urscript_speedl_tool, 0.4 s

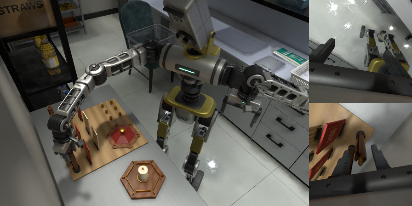R -350 866 568, 0 100 0, -19 0 -98, 48. L 349 656 612, 0 100 0, -88 0 48, 110. Base. Camera 1010, 2 69 72, 100 -3 0

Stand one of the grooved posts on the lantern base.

speedl(in_tool([0.001, 0.000, 0.005, 0.00, 0.00, 0.02]), a=5) # right
rq_move(237) # right
speedl(in_tool([0.000, 0.000, 0.000, 0.00, 0.00, 0.00]), a=5) # left
rq_move(0) # left
set_base([0.000, 0.000, 0.000])
